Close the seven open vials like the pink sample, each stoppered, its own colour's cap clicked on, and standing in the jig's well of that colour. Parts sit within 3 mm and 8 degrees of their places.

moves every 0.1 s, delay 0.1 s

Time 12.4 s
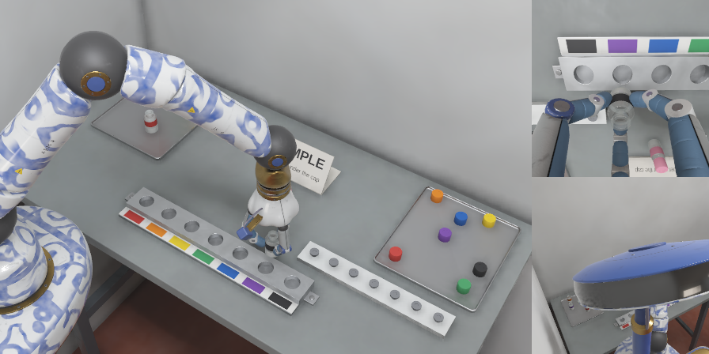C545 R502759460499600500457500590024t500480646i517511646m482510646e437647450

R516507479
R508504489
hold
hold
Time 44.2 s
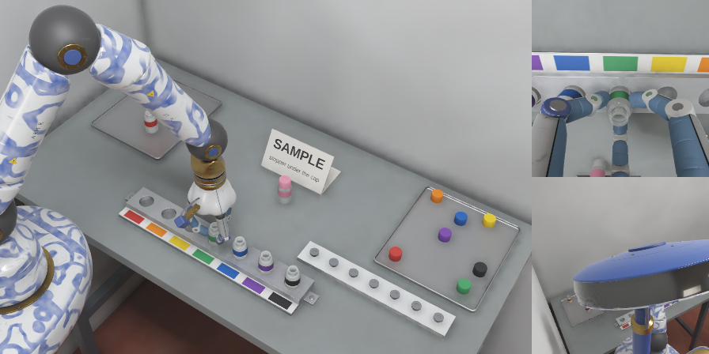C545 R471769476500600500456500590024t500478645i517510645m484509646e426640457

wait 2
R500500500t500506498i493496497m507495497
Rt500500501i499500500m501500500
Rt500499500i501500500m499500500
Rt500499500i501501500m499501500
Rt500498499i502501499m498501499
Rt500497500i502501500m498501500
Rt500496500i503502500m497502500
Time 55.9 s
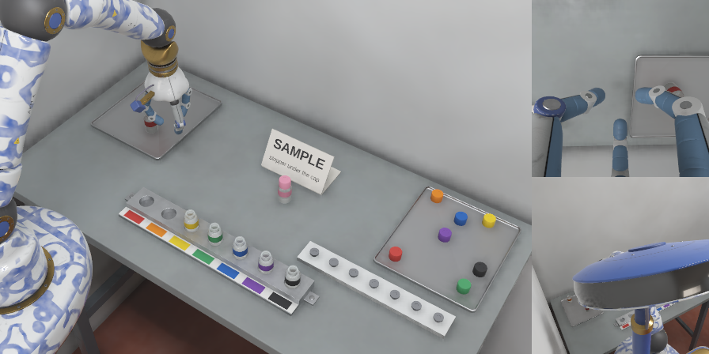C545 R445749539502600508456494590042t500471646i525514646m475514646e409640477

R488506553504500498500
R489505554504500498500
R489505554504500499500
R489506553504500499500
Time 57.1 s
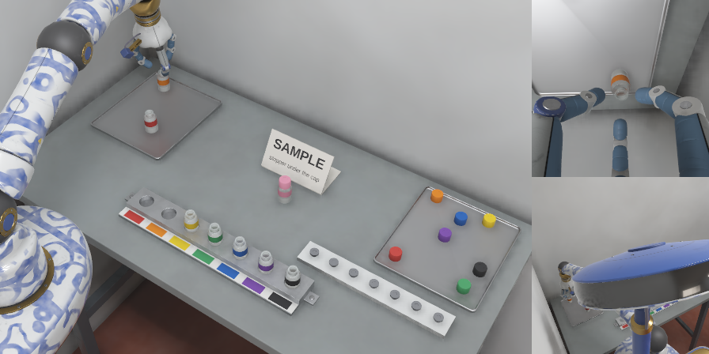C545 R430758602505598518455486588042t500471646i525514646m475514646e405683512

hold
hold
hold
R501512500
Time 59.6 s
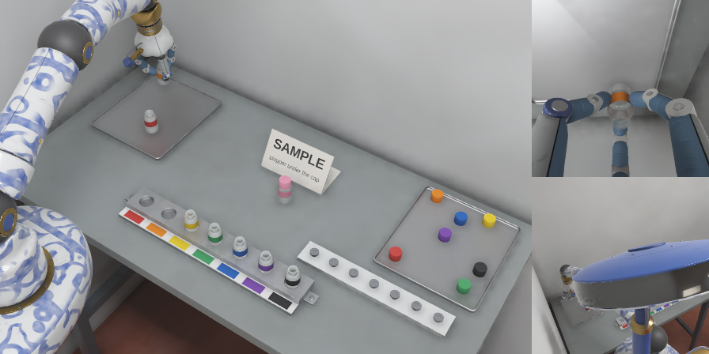C545 R431762599505598519455485588025t500480645i518510645m483510645e406679511

R506486447
R506495444498500501500
R506499443
R507502443498500501500e499470471
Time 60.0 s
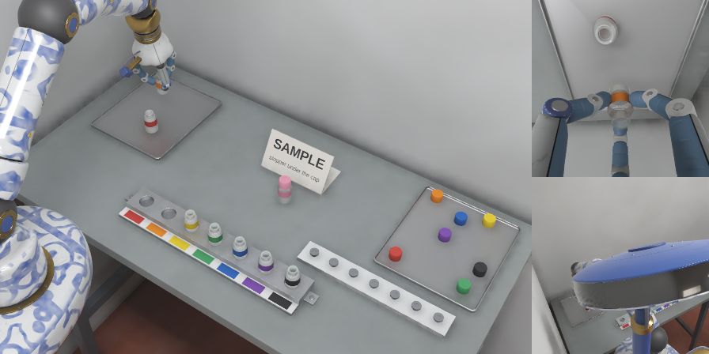C545 R434754577505598519455486588025t500480645i518510645m483510645e407656496

R507504444e499475473
R506504444497500501500
R507504443
R507504444
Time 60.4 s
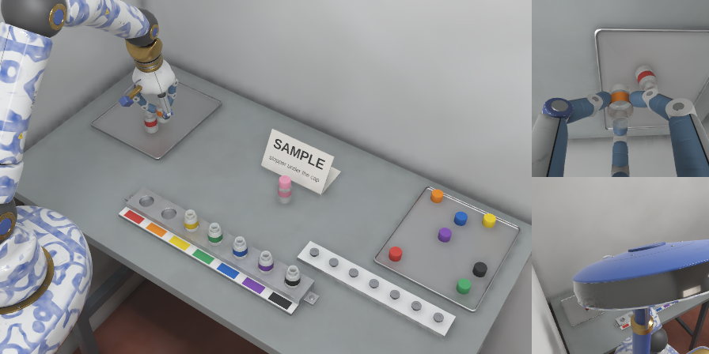C545 R437756556505598518455486588025t500480645i518510645m483510645e407644484

R506504444498500500500
R506504444
R506504445498501501500
R507504445498500501500
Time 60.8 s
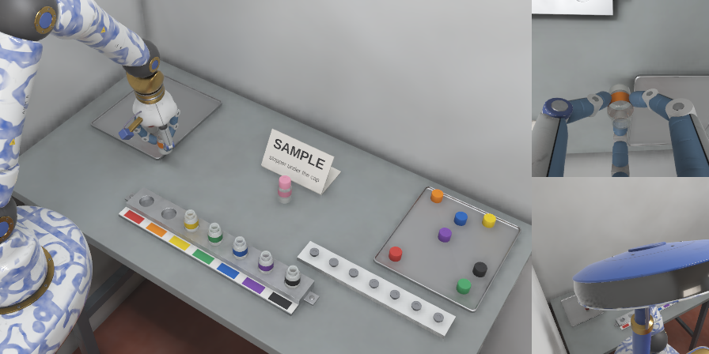C545 R440757529505599516455488588025t500480645i518510645m483510645e408636471

R506504446498500501500
R506505448
R506506451498500500500
R504507461
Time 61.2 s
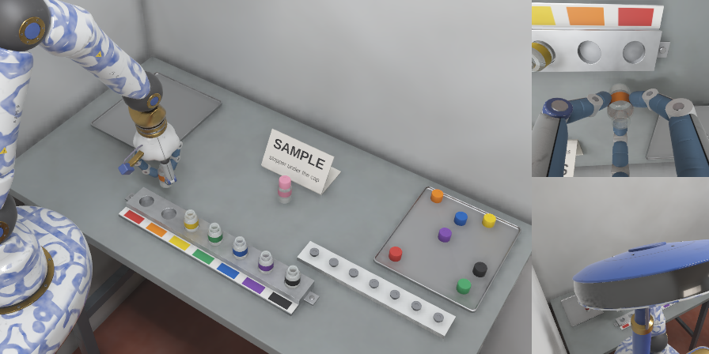C545 R443759506504599515456489589025t500480645i518510645m483510645e409632459

R503508473
R502505486
hold
hold
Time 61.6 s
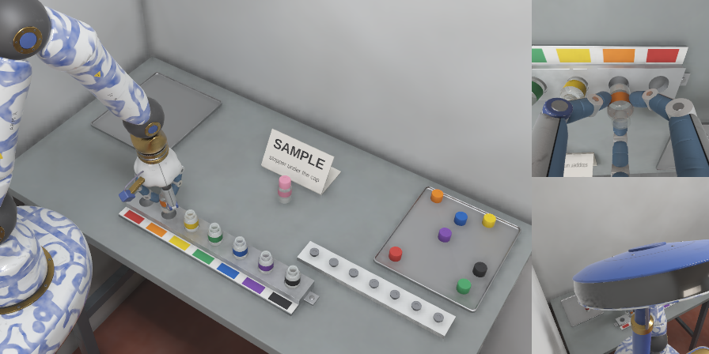C545 R445762493504599514455490589025t500480645i518510645m483510645e410631455

hold
hold
R500508500
R499515500
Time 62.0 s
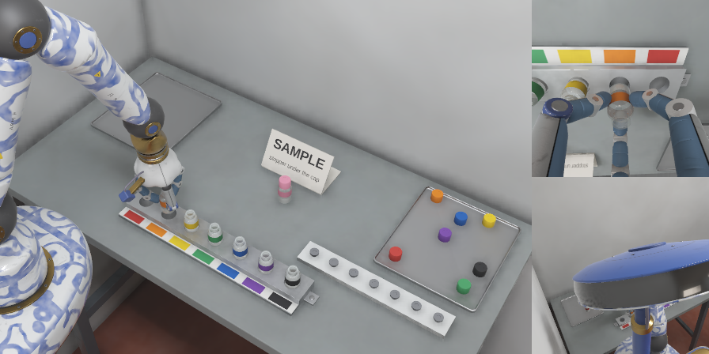C545 R445762493504599513455490589025t500480645i518510645m483510645e410631455

R500517500
R500514500
R500508500
hold
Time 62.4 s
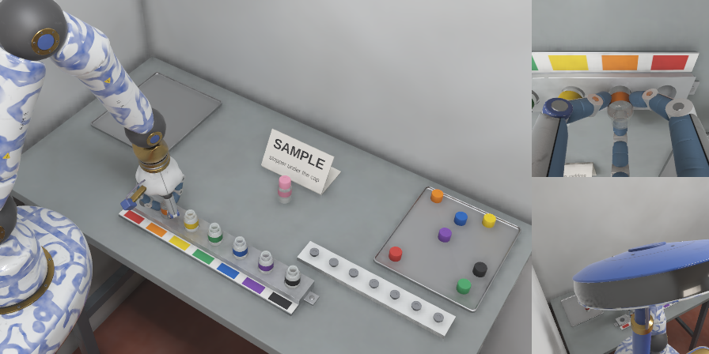C545 R445769493504599513455490589025t500480645i518510645m483510645e415634458

hold
Rt500508497i489493495m510495496
R500500500t500503499i496498499m504498499
Rt500499500i501500500m499500500
R500500500t500499500i501501500m499501500
Rt500498500i501501500m499501500
Rt500498500i502501500m498501500
Rt500496500i503502500m497502500
R500498500
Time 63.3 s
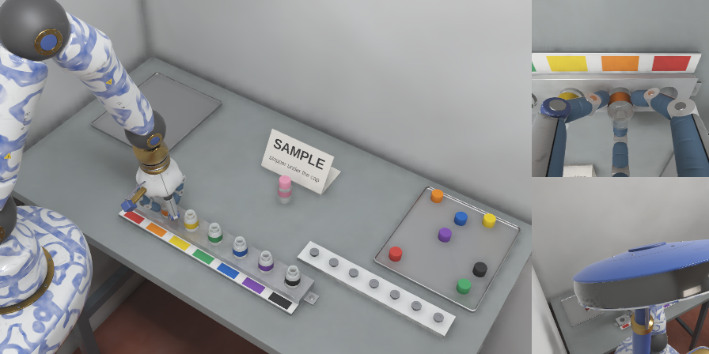C545 R445769493504599513455490589030t500477646i520511646m480511646e415635458

R500488500t500497500i503502500m497502500
R499475500t500497501i503502501m497502501
R499462502
R498454508m498501501
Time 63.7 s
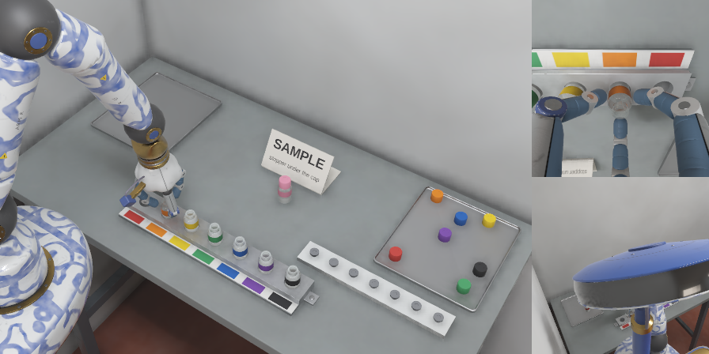C545 R445764493504599513455490589038t500473646i523513646m477513646e411632455

R495460523499500501500t500499500
R492472537498500501500
R490489548497500501500
R489501552497500502500
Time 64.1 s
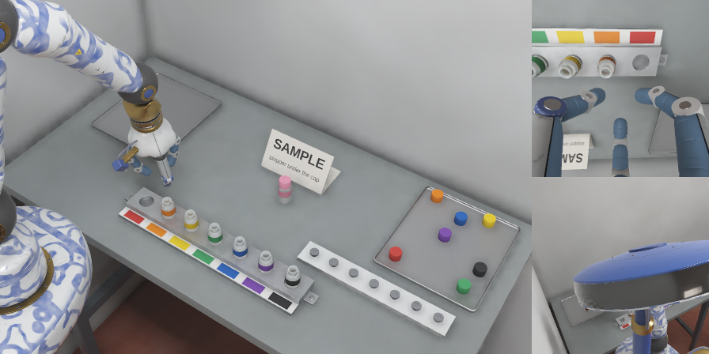C545 R443748502504599512456491589041t500471647i524514646m476514647e401628452

R488507553498500502500
R488509553498500501500
R488509553498499500500
R488509553498500501500
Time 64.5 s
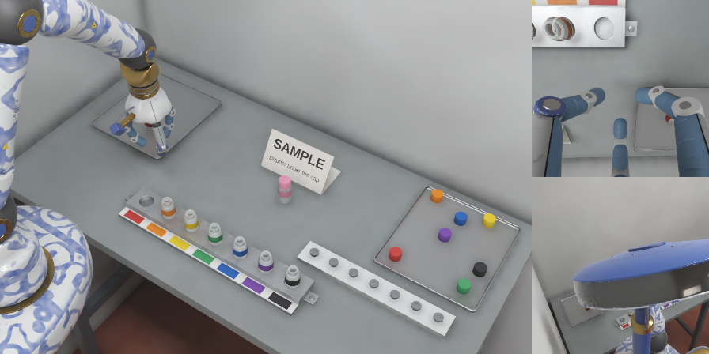C545 R437749525502600507456495590041t500471647i524514646m476514647e406634466

R488509553498500501500
R488509552498500501500
R489510550498500501500
R490511546499500500500
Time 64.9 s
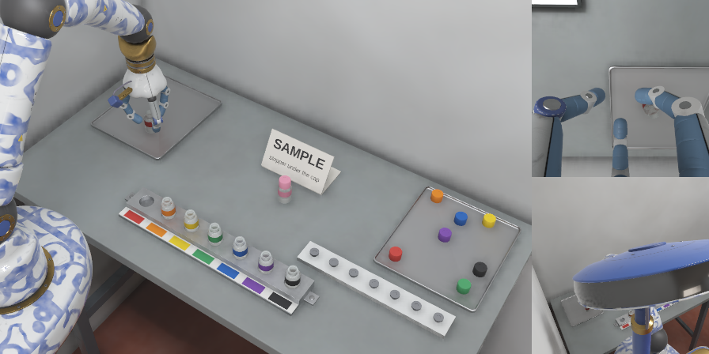C545 R432753544501600503456498590041t500471647i524514646m476514647e408644483

R492511537499500500500
R494510525
R497506512
hold
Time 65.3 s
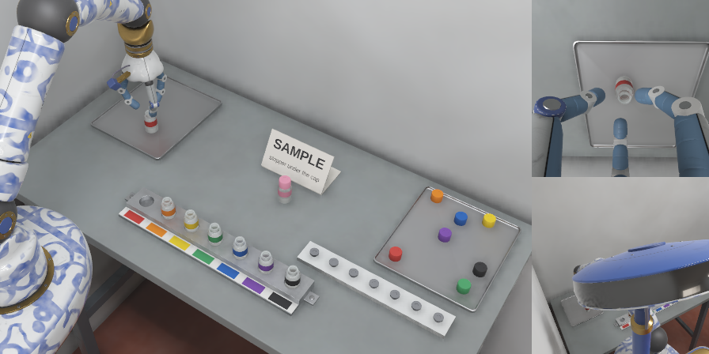C545 R427758563500600499456501590041t500471647i524514646m476514647e408655495

R500499500
hold
hold
R500512500
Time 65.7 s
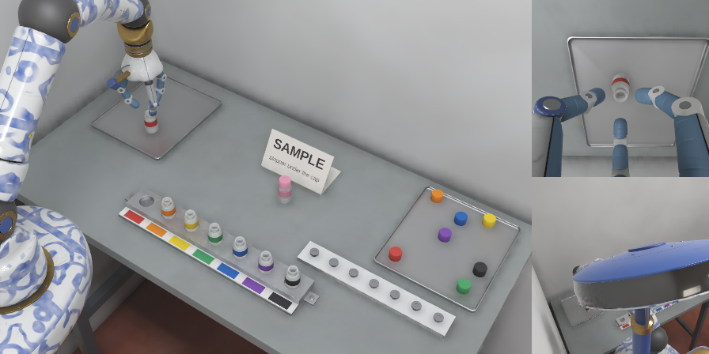C545 R427759564500600500456500590041t500471647i524514646m476514647e408655496

R501523500t500502500i499500500m501499500
R501527500t500504499i496498499m505497498
R500523500t500502500i499499500m501499500
R499513500
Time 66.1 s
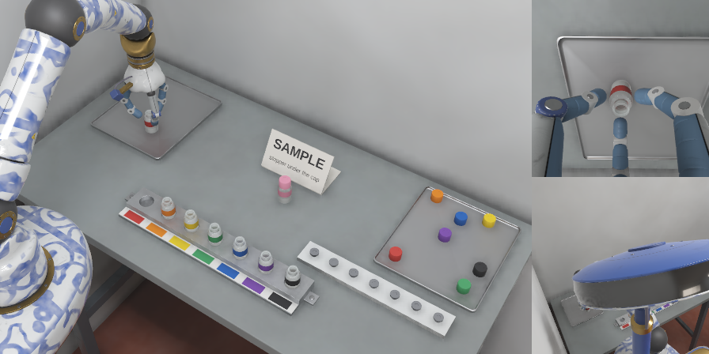C545 R427768564500600500456500590037t500474646i523513646m478513646e409659498

R500504500
Rt500499500
Rt500502500i498499500m502499500
Rt500508500i493496500m507496500
Rt500505500i497499500m503498500
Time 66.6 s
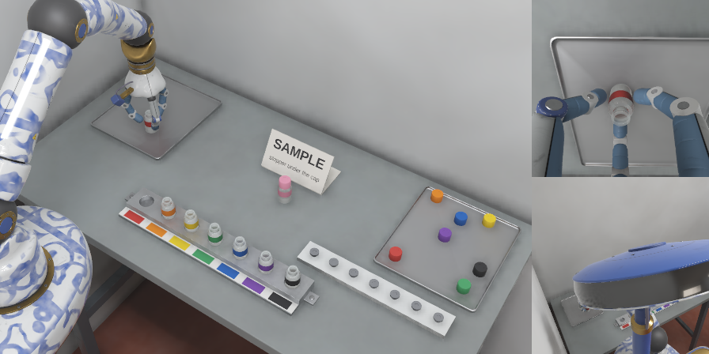C545 R427770564500600500456500590037t500473646i523513646m477513647e409661499

Rt500504499i494497498m506496498
Rt500508496i489494494m512493494
Rt500513494i483490491m517490491
Rt500512495i485491493m516492492
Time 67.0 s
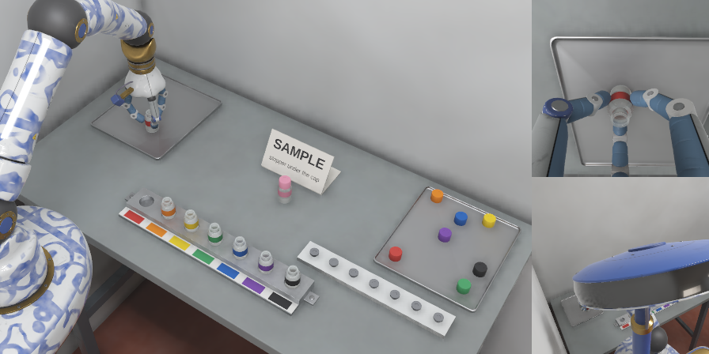C545 R427770564500600500456500590026t500479646i518510646m482510646e409661499

hold
hold
R500488497
R500476492
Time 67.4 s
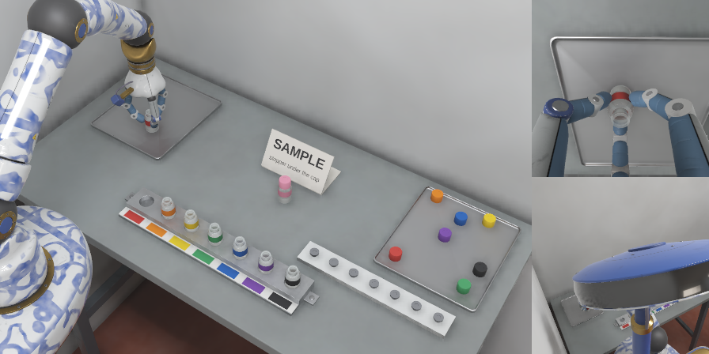C545 R427770564500600500456500590024t500480646i518510646m483510646e409661499

R501468478
R503469464
R503478453
R503489447
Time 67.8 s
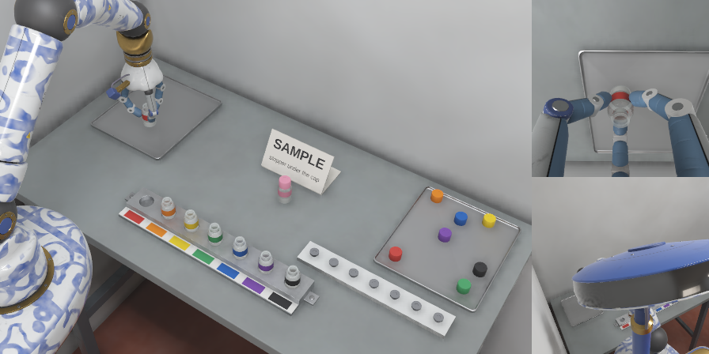C545 R428758555500600501456500590024t500480646i518510646m483510646e408650490

R503498444
R503503443
R503506444
R503507445
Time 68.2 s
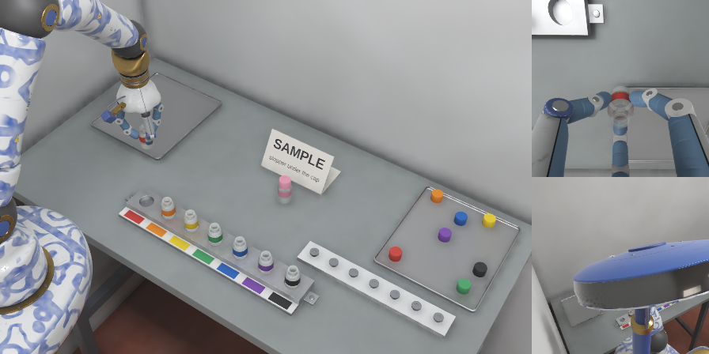C545 R430756532500600501456499590024t500480646i518510646m483510646e407638475

R503508447
R503509451
R502510461
R502509473
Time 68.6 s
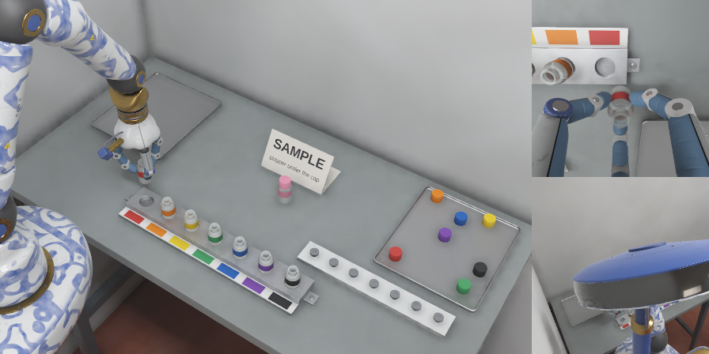C545 R432760510500600501456499590024t500480646i518510646m483510646e406633465

R501505486
hold
R500500499
hold
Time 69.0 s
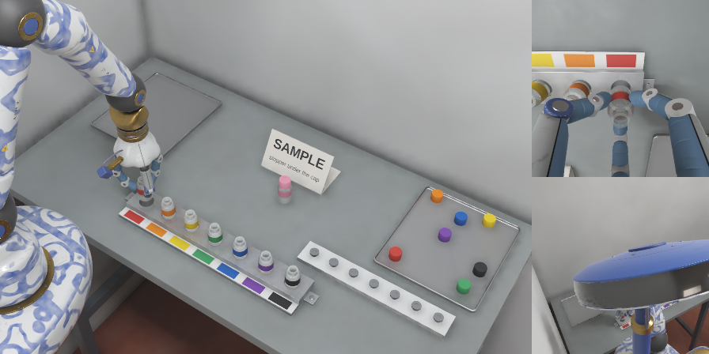C545 R432762502500600500456500590024t500480646i518510646m483510646e407632463

hold
hold
R500508500
R500515500
R500517501
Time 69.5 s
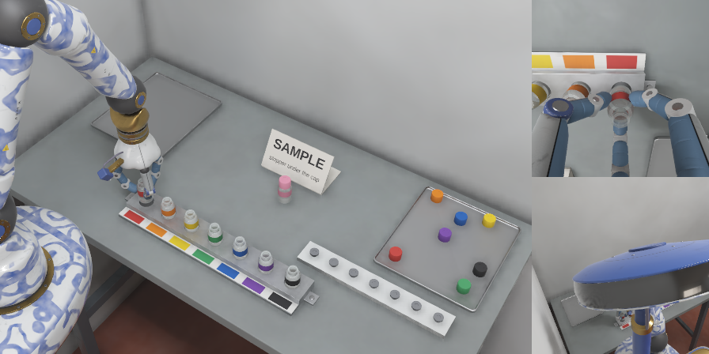C545 R432765502500600500456500590024t500480646i518510646m483510646e407633464

R500513500
R500508500
hold
hold
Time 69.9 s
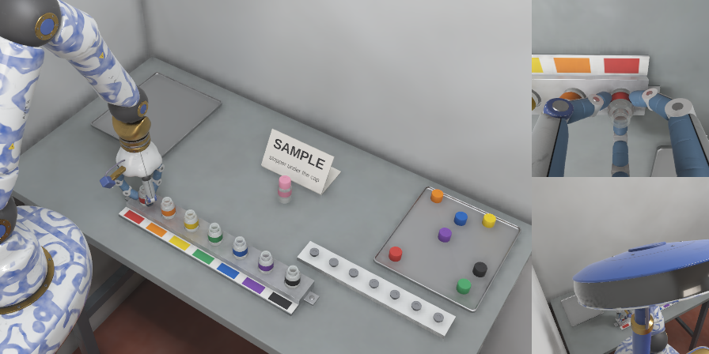C545 R432769502500600500456500590024t500480646i518510646m483510646e410636467

Rt500508497i488494495m511493495
R500500500t500503499i496498499m504498499
Rt500499500i501500500m499500500
R500500500t500499500i501501500m499501500
Rt500498500i502501500m499501500
Rt500498500i502501500m498501500
Rt500494500i504503500m495503500
R500497500i504503500m495503500
R500485500
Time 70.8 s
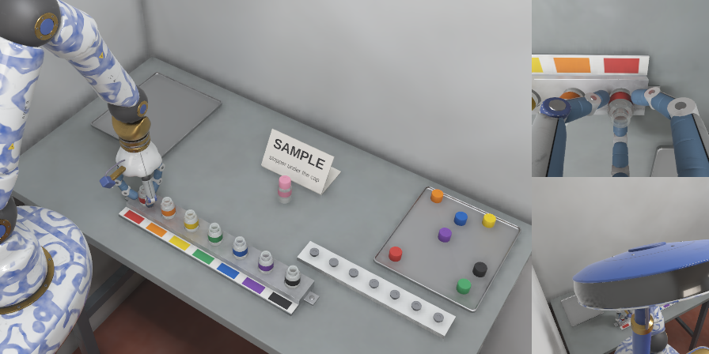C545 R432769502500600500456500590032t500476646i521511646m480512646e410636467

R500472500t500498500
R500467500m499501500
R500470500i501501500
R500482500
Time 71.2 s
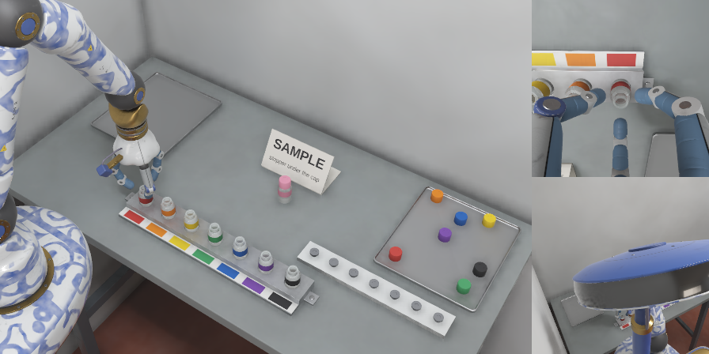C545 R432759502501600500456500590040t500472646i524514646m476514646e405631461

Rm499500500
hold
R500500500
hold
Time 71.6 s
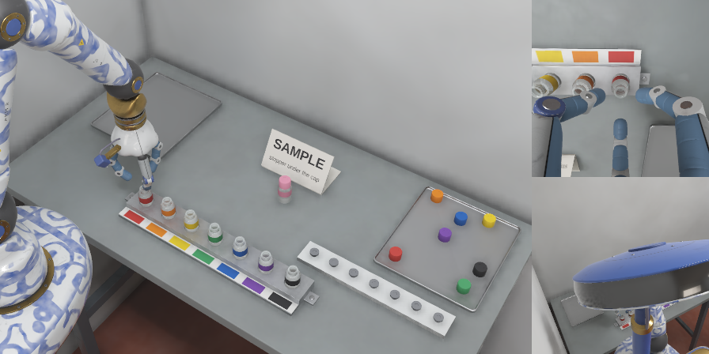C545 R432755502500600500456500590042t500472646i525514646m475514646e403630458

B500497500
B501491500
B501485500
B502478500
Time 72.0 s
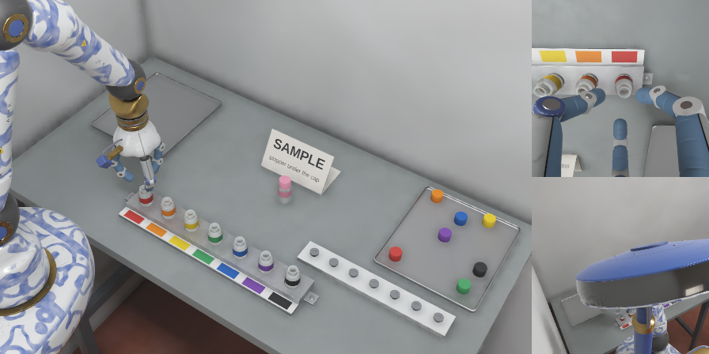C545 R434755501500600500456500590042t500472646i525515646m475514646e404630457

B502472500
B502467501
B503462501
B503456500
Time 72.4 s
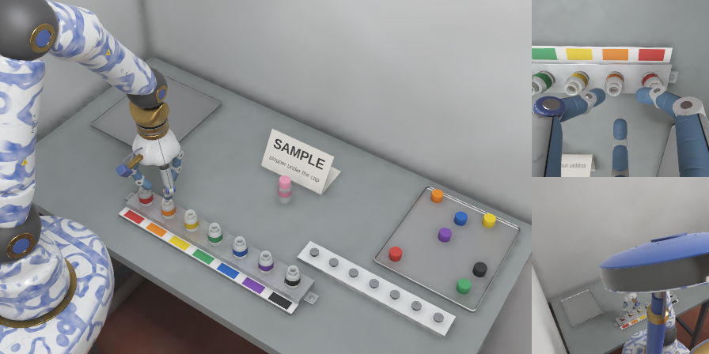C545 R443755496500600500456500590042t500472646i525515646m475514646e414630451

B503451500
B504448501
B504445501
B504441501
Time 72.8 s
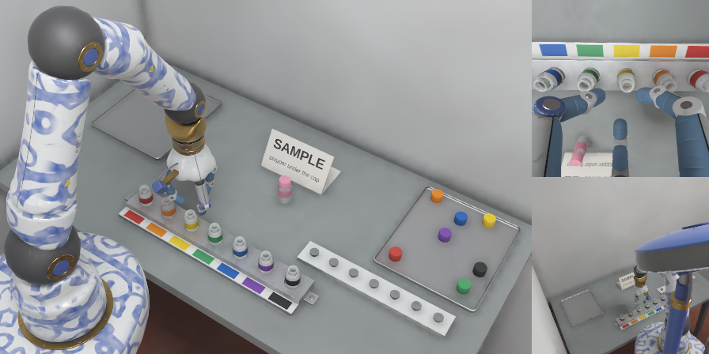C545 R464755485500600500456500590042t500472646i525515646m475514646e432630441

B504439500
B504438500
B505438501
B505437501
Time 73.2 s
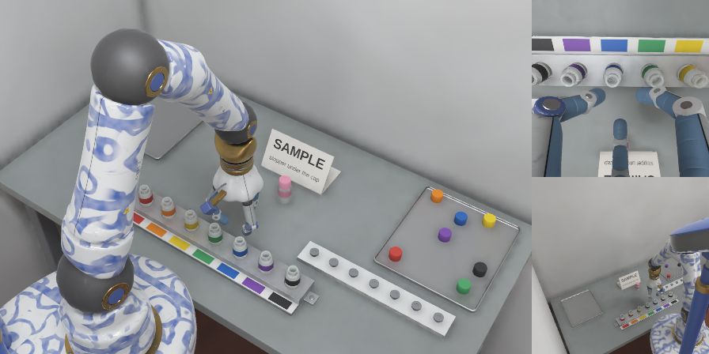C545 R486755472500600500456500590042t500472646i525515646m475514646e454630429

B504438501
B504440501
B504442500
B504444500
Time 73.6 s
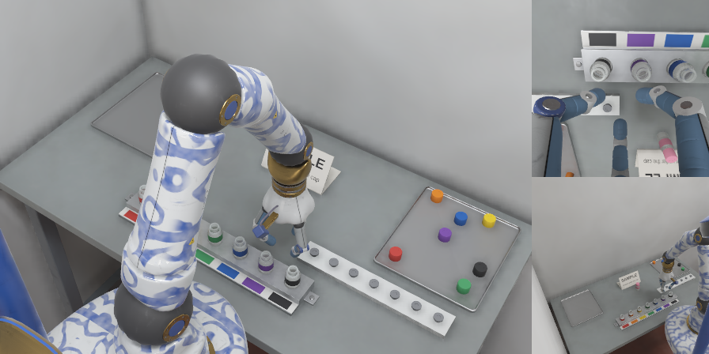C545 R509755459500600500455500589042t500472646i525515646m475514646e477630416

B504447501
B503451501
B503456500
B503461500
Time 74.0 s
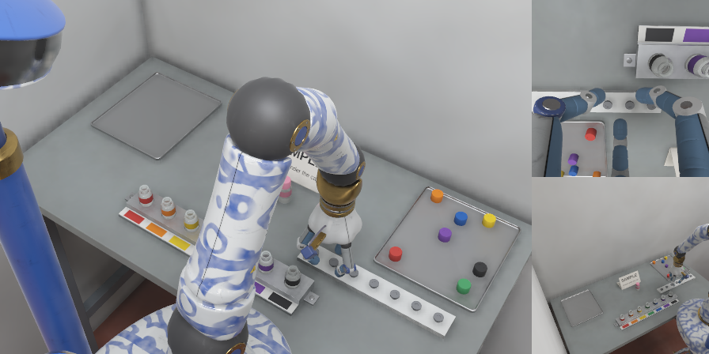C545 R529755448500600500455500589042t500472646i525515646m475514646e497630405

B503466500
B502471500
B501477501
B501484501
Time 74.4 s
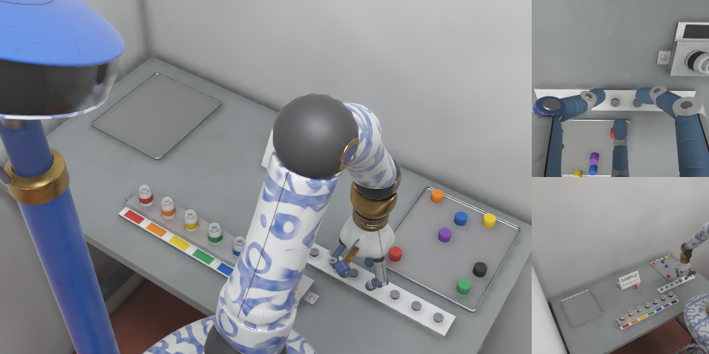C545 R541755441500600500455500589042t500472646i525515646m475514646e511630397

B501491500
hold
hold
R494502507500501500500
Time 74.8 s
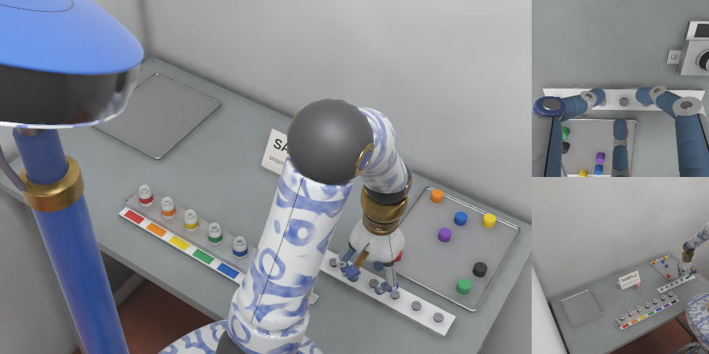C545 R544755440500600500455500589042t500472646i525515646m475514646e515630395

R488506516500502500500t500504500i496498500m504498500
R481509526500502500500
R475511533500503500500
R473512535500503500500t500504500i496498500m504498500
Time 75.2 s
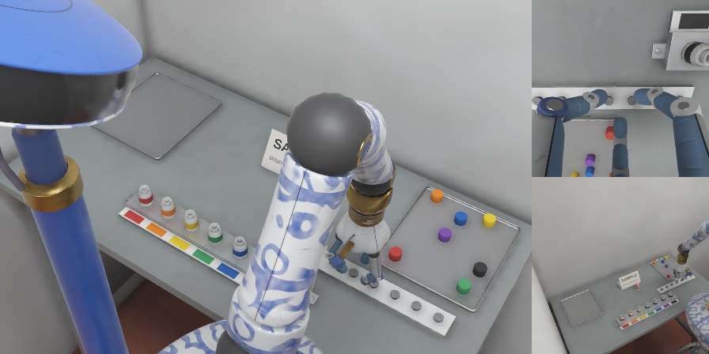C545 R537758448500600500458500591035t500475646i522513646m478513646e515631400

R473513536501503500500t500500501i499499500m501499500
R474514535501503500500t500503499i495497498m505497498
R476514532t500499500i501500500m500500501
R481513524501502500500t500503499i496498499m504498499
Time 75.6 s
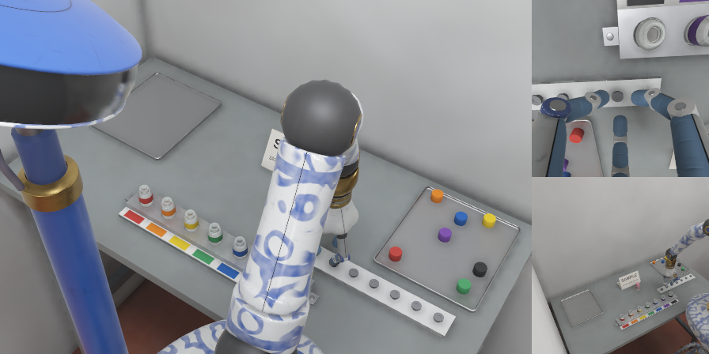C545 R526764463500600499462501592029t500477646i519511646m481511646e513636412

R488510516t500500501i500500501m500500501
R494506508t500501500i498499500m502499499
Rt500504499i495497498m506497498
Rt500501500i499500500m501500500
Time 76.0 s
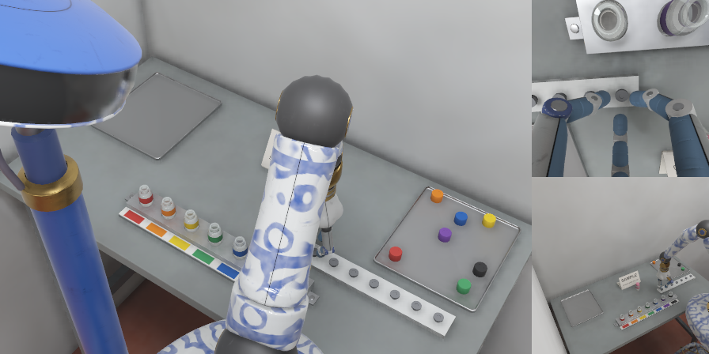C545 R521768469500600500463500593026t500478646i518510646m482510646e512640419

Rt500503499i496498499m504498499
Rt500498501i503502502m496502502
hold
hold
R500506501
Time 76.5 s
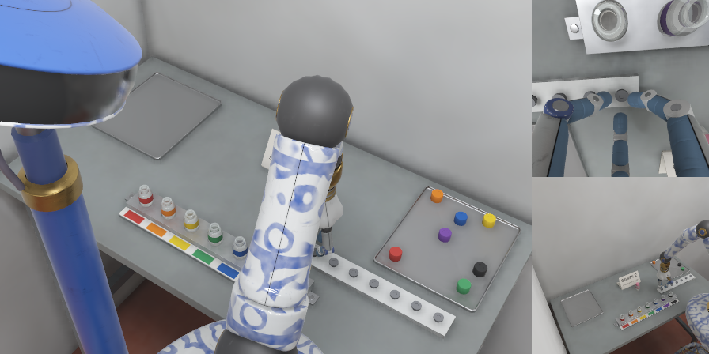C545 R521767469500600500463500593024t500479646i517510646m483510646e512640419

R499513501
R499515501
R500514500
R500508500500500500500
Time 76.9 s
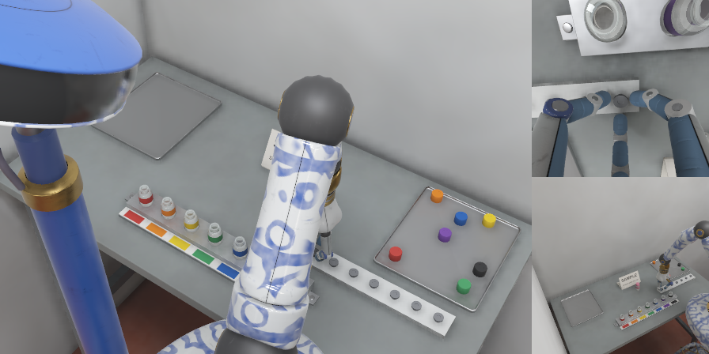C545 R520772469500600500463500593027t500479646i518511647m481511647e513643422

hold
hold
Rt500502500i498499500m502499500
Rt500505500i496498500m504498500
hold
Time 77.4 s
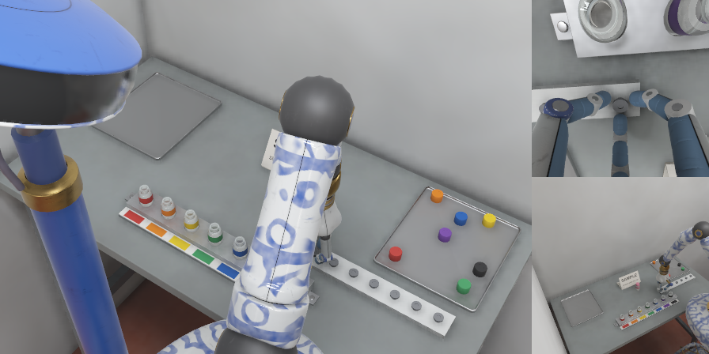C545 R520774469500600500463500593025t500479646i518510646m482510647e513644423

Rt500505500i496498500m504498500
Rt500504500i496498500m504498500
Rt500504500i496498500m504498500
Rt500501499i498499499m502499499
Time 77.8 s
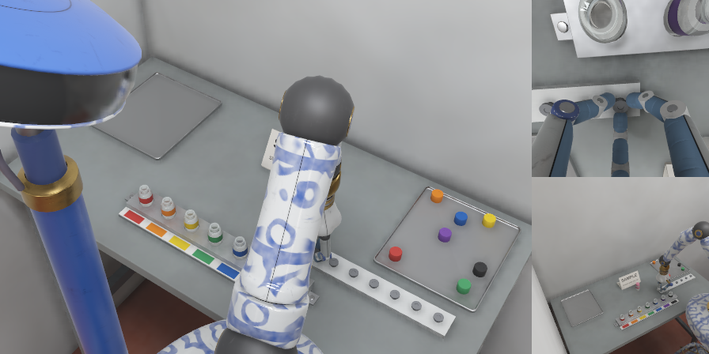C545 R520774469500600500463500593017t500484647i514508647m486508647e513644423

Rt500504498i494496497m506497497
Rt500507496i490494494m510494494
Rt500508496m510494494
hold
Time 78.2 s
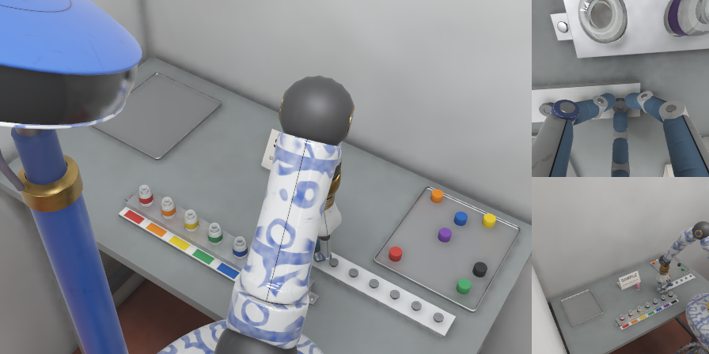C545 R520774469500600500463500593014t500485646i513507646m487508646e513644423

hold
R498489501
R494477503
R483468506
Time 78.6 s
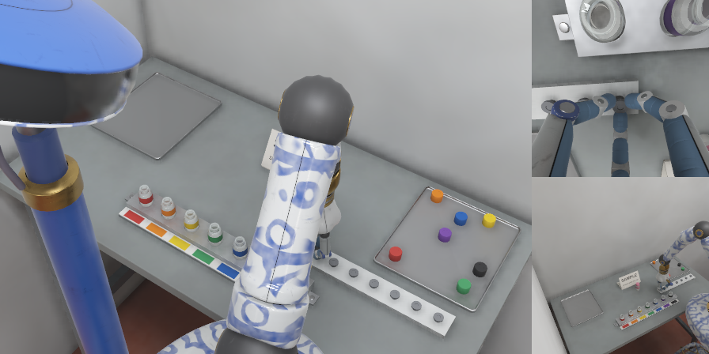C545 R520771469500600500463500593014t500485646i513507646m487508646e512643422

R471466511
R460473516
R454482519500499500500
R452490520500498500500
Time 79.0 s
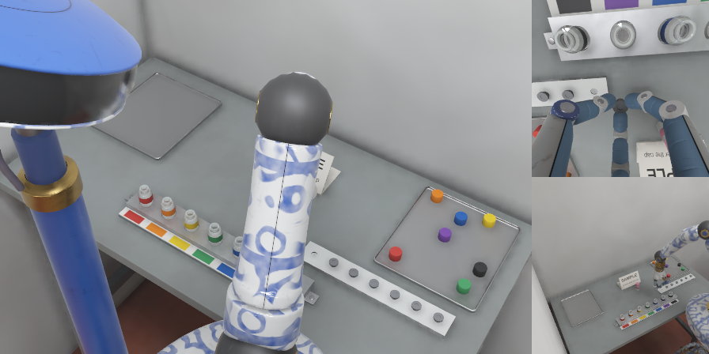C545 R506758475500600500463500593014t500485646i513507646m487508646e505637417

R450495520500498501500
R450498520500498501500
R450499519
R450500520500499500500
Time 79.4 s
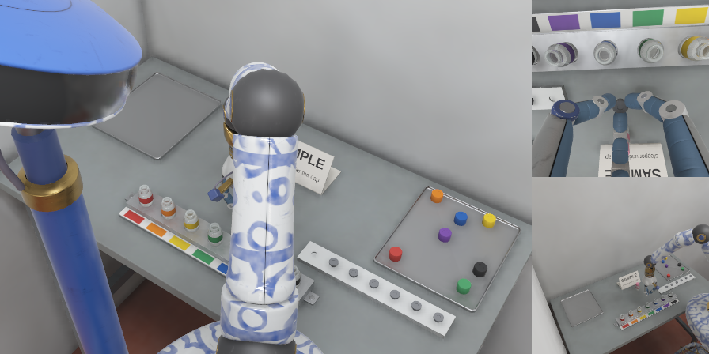C545 R484756483500600500460500592014t500485646i513507646m487508646e497639421

R449500520500498500500
R449500520
R450499520501498501500
R451500519501498501500
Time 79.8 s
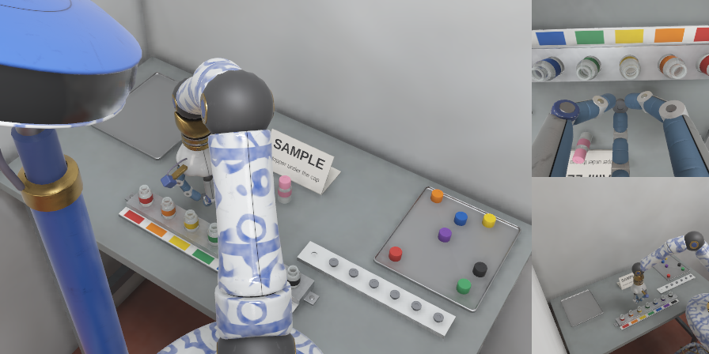C545 R462756491501600499459501591014t500485646i513507646m487508646e487645428

R451501519i490495495m508494496
R452502519501499501500
R455502518501498501500
R465504514
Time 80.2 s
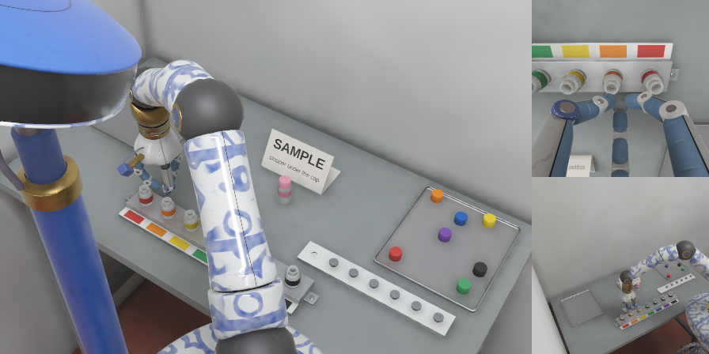C545 R441756499500600499457500590014t500485646i513507646m487507646e477654435

R475506510
R488504505
hold
R501500500500500500500
